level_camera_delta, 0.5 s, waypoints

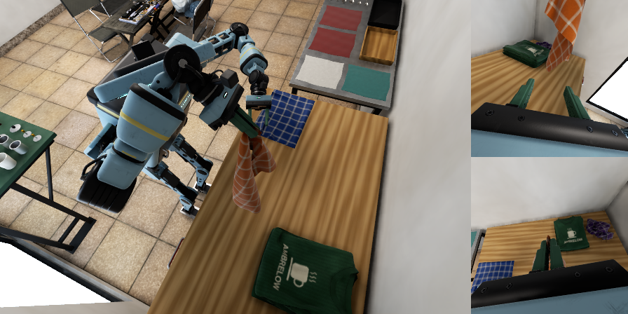R 17 448 334, 68 67 -29, -34 -7 -94, 5. L 57 813 645, -4 30 -95, -100 0 5, 59. Base. Camera 1852, -5 86 51, 100 5 0

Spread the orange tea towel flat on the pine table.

R500507501475473513499 L503489495496502500500 B500500500
